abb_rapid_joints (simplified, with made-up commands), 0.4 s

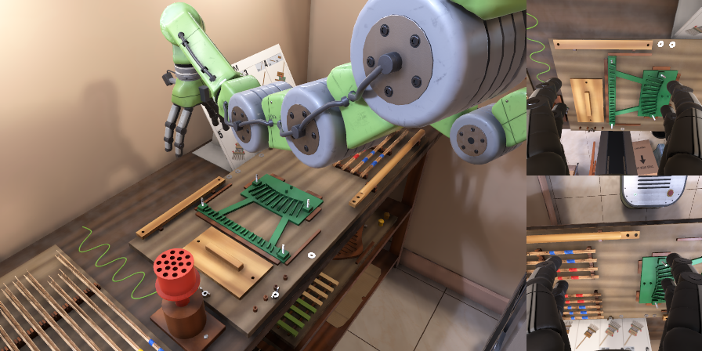R joints 18 -38 64 92 74 -164 -34, 360 -290 220, 0 0 -100, 0 100 0, 126, tips 18 -74 147, 18 74 147, -18 74 147, -18 -74 147. L joints -17 45 10 55 125 141 -128, 637 28 257, 0 0 -100, 0 -100 0, 126, tips 18 74 147, 18 -74 147, -18 -74 147, -18 74 147. Torso joints 844. Base. Camera -16 542 748, 53 -60 -60, -76 -65 -2
T_ROB_R: MoveAbsJ [18.1,-38.1,64.0,92.2,74.0,-163.7,-34.1], v10, fine, tool0;
T_ROB_R: g_MoveTo 126.1;
T_ROB_R: Set_thumb [18.4,-73.8,146.7];
T_ROB_R: Set_index [18.4,73.6,146.7];
T_ROB_R: Set_middle [-18.4,73.6,146.7];
T_ROB_R: Set_ring [-18.4,-73.6,146.7];
T_ROB_L: MoveAbsJ [-16.8,44.8,9.8,55.1,125.0,141.4,-128.2], v10, fine, tool0;
T_ROB_L: g_MoveTo 126.1;
T_ROB_L: Set_thumb [18.4,74.0,146.6];
T_ROB_L: Set_index [18.4,-74.1,146.5];
T_ROB_L: Set_middle [-18.4,-74.1,146.5];
T_ROB_L: Set_ring [-18.4,74.1,146.5];
Set_torso [843.8];
Set_base [0.0,0.0,0.0];

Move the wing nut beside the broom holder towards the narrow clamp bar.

T_ROB_R: MoveAbsJ [18.2,-38.9,64.2,93.1,74.1,-163.7,-34.1], v80, fine, tool0;
T_ROB_L: MoveAbsJ [-16.8,43.6,10.9,56.0,123.9,142.7,-129.2], v80, fine, tool0;
Set_base [27.0,-11.7,0.8];
